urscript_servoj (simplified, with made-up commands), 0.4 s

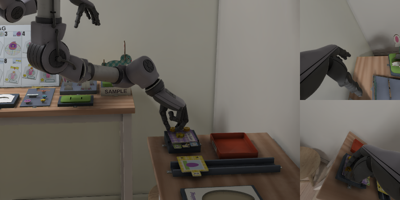R joints -11 -1 85 -34 -51 61, 384 -327 51, -1 1 -100, 71 -71 -1, 12, tips 15 32 124, 22 60 125, 5 60 124, -11 41 62, -27 38 56. L joints 23 23 88 24 -74 -1, 593 424 282, 0 0 -100, -100 0 0, 96, tips 15 12 123, 26 -105 124, 5 -106 125, -16 -106 122, -40 -102 103. Torso joints 731. Base. Camera -656 -1325 609, 65 69 -31, 73 -68 0
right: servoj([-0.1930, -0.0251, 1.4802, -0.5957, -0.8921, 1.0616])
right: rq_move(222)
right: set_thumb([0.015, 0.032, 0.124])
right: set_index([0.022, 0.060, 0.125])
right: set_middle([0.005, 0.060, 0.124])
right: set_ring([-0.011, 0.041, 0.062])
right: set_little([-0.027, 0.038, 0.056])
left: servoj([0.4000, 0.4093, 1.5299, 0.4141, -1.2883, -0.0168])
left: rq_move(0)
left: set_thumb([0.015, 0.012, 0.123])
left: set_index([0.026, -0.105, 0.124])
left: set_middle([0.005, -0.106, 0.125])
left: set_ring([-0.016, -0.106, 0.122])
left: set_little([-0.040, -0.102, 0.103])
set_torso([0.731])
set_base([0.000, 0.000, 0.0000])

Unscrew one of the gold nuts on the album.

right: servoj([-0.2564, 0.1935, 1.6380, 0.2539, -0.7426, -0.0896])
right: rq_move(255)
right: set_thumb([0.016, 0.044, 0.120])
right: set_index([0.021, 0.052, 0.122])
right: set_middle([0.005, 0.054, 0.122])
right: set_ring([-0.011, 0.041, 0.058])
right: set_little([-0.027, 0.038, 0.053])
left: servoj([0.3985, 0.4084, 1.5315, 0.4125, -1.2877, -0.0161])
set_base([0.000, 0.000, 0.0002])
